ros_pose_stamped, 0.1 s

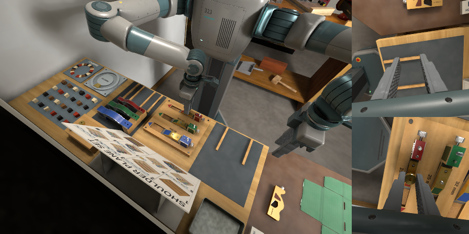R 433 38 64, 0 0 -100, 100 9 0, 21. L 492 407 169, 0 0 -100, 100 -2 0, 40. Base. Camera 870 210 649, -51 -28 -81, -51 86 3
right_pose: {position: {x: 0.4325, y: 0.0377, z: 0.0638}, orientation: {x: -0.675, y: -0.738, z: 0.000, w: 0.001}}
right_gripper: {position: 0.0215}
left_pose: {position: {x: 0.4922, y: 0.4074, z: 0.1689}, orientation: {x: 0.713, y: 0.701, z: -0.001, w: 0.001}}
left_gripper: {position: 0.0398}
base: {forward: 0.0000, left: 0.0000, turn_left: 0.000}

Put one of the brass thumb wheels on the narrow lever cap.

right_pose: {position: {x: 0.4326, y: 0.0387, z: 0.0603}, orientation: {x: -0.674, y: -0.739, z: 0.000, w: 0.000}}
right_gripper: {position: 0.0000}
left_pose: {position: {x: 0.4922, y: 0.4073, z: 0.1690}, orientation: {x: 0.713, y: 0.701, z: -0.001, w: 0.000}}
base: {forward: 0.0001, left: -0.0001, turn_left: 0.000}
